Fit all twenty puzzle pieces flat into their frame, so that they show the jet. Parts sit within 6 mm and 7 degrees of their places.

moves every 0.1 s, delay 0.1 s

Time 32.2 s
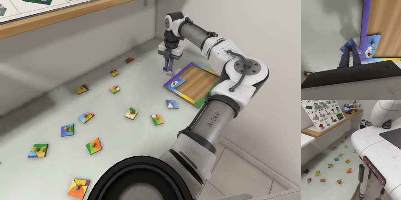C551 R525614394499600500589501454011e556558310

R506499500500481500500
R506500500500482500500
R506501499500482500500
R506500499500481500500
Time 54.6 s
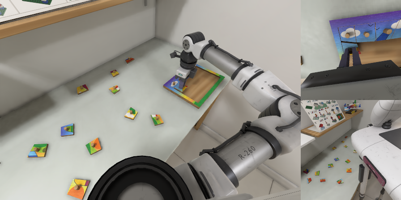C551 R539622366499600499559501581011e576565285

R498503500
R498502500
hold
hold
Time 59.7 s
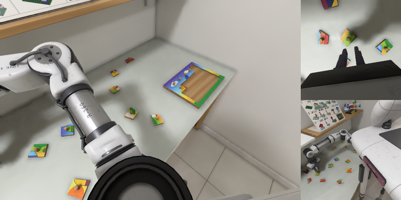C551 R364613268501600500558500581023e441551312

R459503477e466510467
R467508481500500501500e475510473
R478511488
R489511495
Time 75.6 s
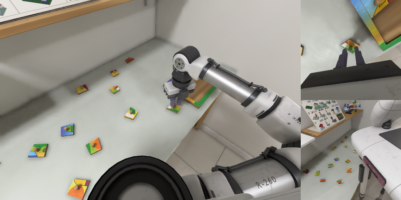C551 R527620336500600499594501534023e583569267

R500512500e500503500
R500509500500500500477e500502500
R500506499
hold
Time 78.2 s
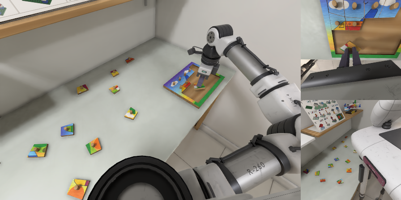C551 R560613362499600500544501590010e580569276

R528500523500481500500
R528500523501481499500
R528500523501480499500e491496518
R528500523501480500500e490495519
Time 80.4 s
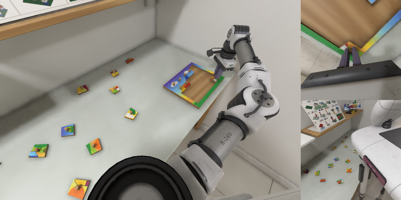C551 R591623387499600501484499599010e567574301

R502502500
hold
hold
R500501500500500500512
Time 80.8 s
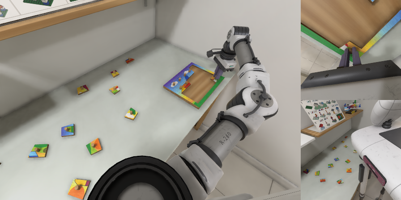C551 R591624387499600501484499599010e567574301

hold
hold
hold
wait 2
R500499500
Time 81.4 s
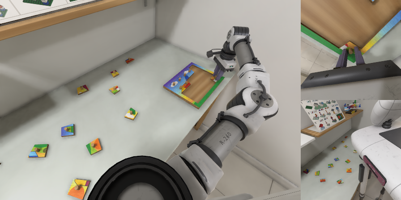C551 R591624387499600501484499599022e567575301

R500493500
R498486500
R492480499
R483479498e503487493
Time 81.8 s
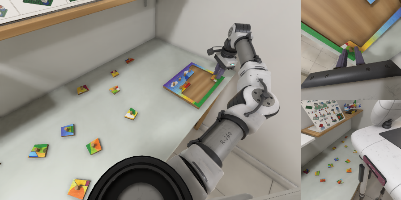C551 R590620387499600501484499599022e567573301

R470483496500501499500
R457490494
R450495493500501500500
R447499492500501501500e505500494
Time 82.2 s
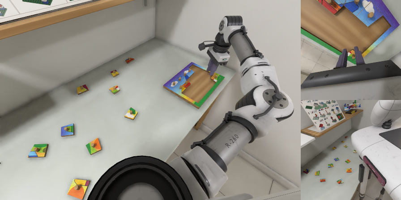C551 R576614385500600501485499599022e570569297

R446500492e503499495
R446500492
R445500493500501501500
R445501493e495500508
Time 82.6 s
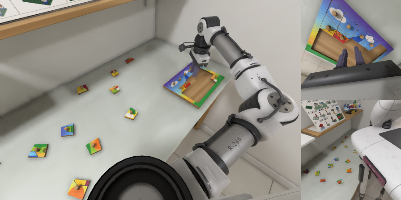C551 R553613381500600501486499599022e571570295

R445500493499501500500e493497509
R446499492499501500500e492499511
R446500492500501501500e491498512
R446500492500501501500
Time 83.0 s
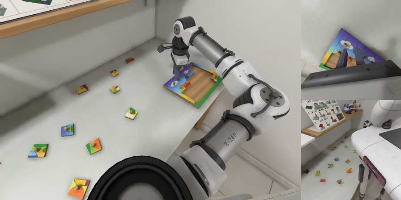C551 R529613378500600500488500599022e568570298

R446500492
R446500493e484497518
R446500493500501500500
R446499492
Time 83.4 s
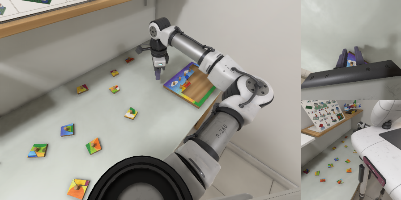C551 R506613375500600500489500599022e563568305

R446500492500501501500e477499522
R446500492e475498522
R446500492500501500500e472496522
R446501492e469496522
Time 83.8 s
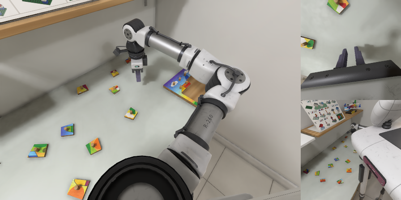C551 R482613371500600500491500600022e553567315

R447501492e468498521
R450501493500501501500e468498519
R458505494
R469509495
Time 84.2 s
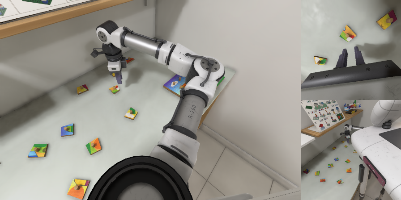C551 R460614368500600500492500600022e539566324

R482511497
R492510499
R498506500
hold
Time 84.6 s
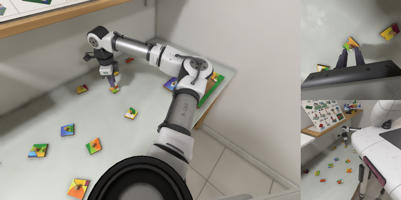C551 R453618367499600500492500600022e533568327

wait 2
R500504500
R500508500
R500511500
R500513500
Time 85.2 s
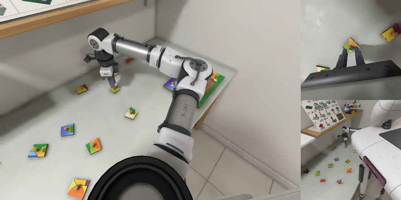C551 R453620367499600500492500600022e533569327

R500512500e501504500
R500509500500499500477e500500500
R500505500
R500503500
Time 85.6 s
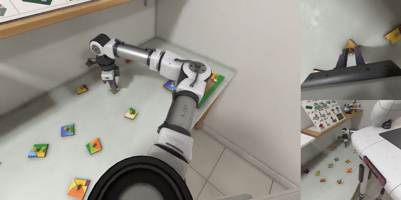C551 R453625367499600500492500600022e533571327

hold
hold
hold
hold
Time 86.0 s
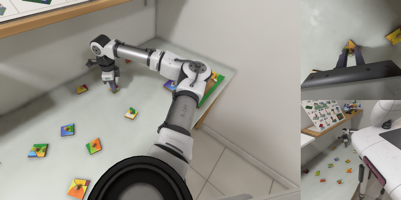C551 R453625367499600500491500600018e533571327

hold
hold
R501493500
R502485500
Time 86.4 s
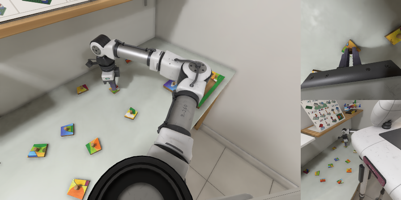C551 R453625367499600500491500600011e533571327

R507478501
R514475502
R527480503
R540486504e526492485
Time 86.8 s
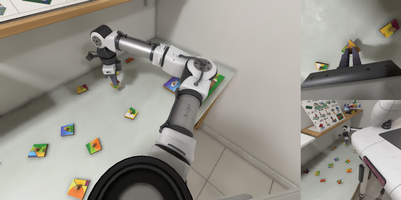C551 R458615368499600500491500600011e535568326

R549493504e533496480
R554498504e535501477
R556501505e533502476
R556500505
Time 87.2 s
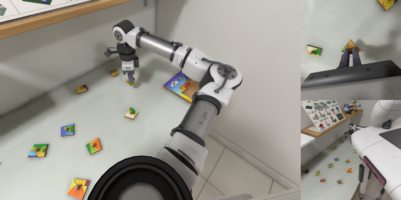C551 R479613370499600500491500600011e548567318

R555500505
R555500505e525503476
R555500505e522501477
R556500505e520500477
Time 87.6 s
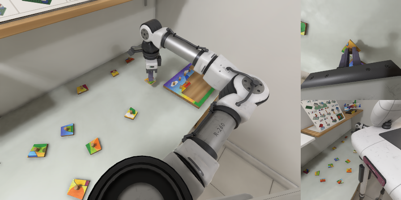C551 R503613372499600500491500600011e561568307

R556500505
R556500505
R555500505500499499500e513501482
R555500505e511498483
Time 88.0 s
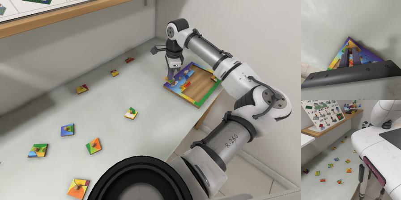C551 R527613374499600500491500600011e569570297

R555500505e509500486
R555500505e507500489
R555500505e506500490
R556500505e504501494
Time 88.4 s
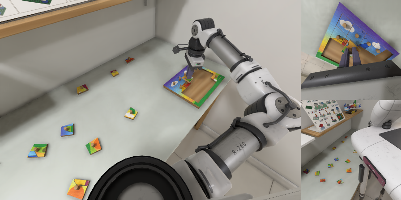C551 R551613376499600500490500600011e573570291

R554501505500500500500e502500496
R552502505e500499500
R544505504e499499503
R533508503
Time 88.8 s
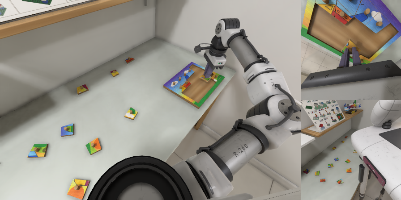C551 R574614378498600500490500600011e574570290

R519510502
R508509501
R503506501
hold
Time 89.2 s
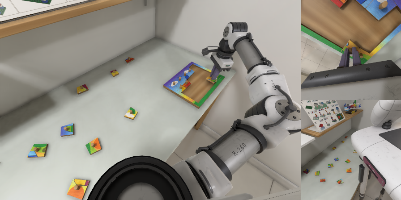C551 R581617378499600500490500600011e574571290

hold
R499500500
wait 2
R500504500
R499508500500499500500
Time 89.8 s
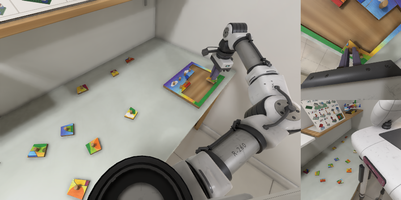C551 R582618379499600500490500600011e574571290

R499510500
R500510500
R501507500
R502505500
